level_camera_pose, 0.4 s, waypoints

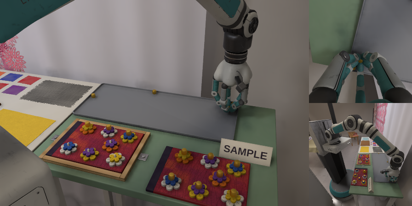R 210 464 714, 0 100 0, -55 0 83, 9, tips 0 -12 146, 12 -4 147, 8 10 146, -8 10 147, -12 -4 147. Base. Camera 491, -2 53 85, 100 3 0
R553616428500600500445500583009t500500500i500500500m500500500r500500500l500500500 B500500500

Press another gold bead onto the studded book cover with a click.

R532606419500600500445500583000t500507496i487504493m493491493r508490493l513504493
